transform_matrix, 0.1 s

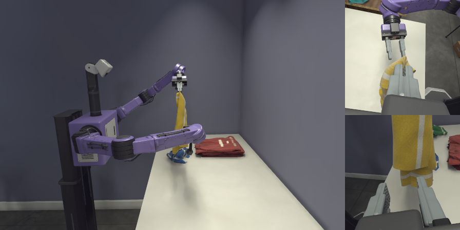R 548 -79 1082, -29 91 -31, 95 31 1, 41. L 541 87 1308, -1 -82 -57, -100 1 0, 2. Base. Camera 528 -1280 1456, -2 98 -21, 100 2 -3
right matrix: -0.103 0.952 -0.289 0.548 0.293 0.307 0.906 -0.079 0.951 0.008 -0.310 1.082; gripper: 0.041
left matrix: -0.003 -1.000 -0.007 0.541 -0.574 0.007 -0.819 0.087 0.819 0.001 -0.574 1.308; gripper: 0.002
base: 0.000 0.000 0.000

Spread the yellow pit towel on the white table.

right matrix: -0.103 0.952 -0.289 0.548 0.293 0.306 0.906 -0.080 0.951 0.008 -0.310 1.082
left matrix: -0.004 -1.000 -0.008 0.541 -0.574 0.009 -0.819 0.087 0.819 0.001 -0.574 1.308; gripper: 0.000
